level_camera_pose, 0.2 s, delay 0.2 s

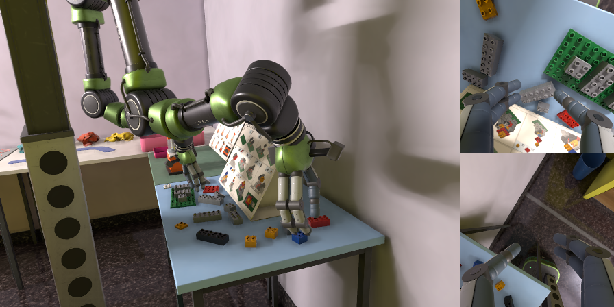R 119 259 508, 16 98 -13, -56 -1 -83, 52, tips 0 -35 145, 12 34 146, -12 34 146. L -154 414 1115, 24 97 -10, -51 21 84, 51, tips 0 35 145, 12 -34 146, -12 -34 147. Base. Camera 492, -2 26 97, 100 6 0
R530565377516598487444499417052t500500500i500500500m500500500 L461604529524597490449521584051t500500500i500500500m500500500 B500500500

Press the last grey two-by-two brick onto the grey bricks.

Ri500501500m500501500 L470603524526596494406527519052
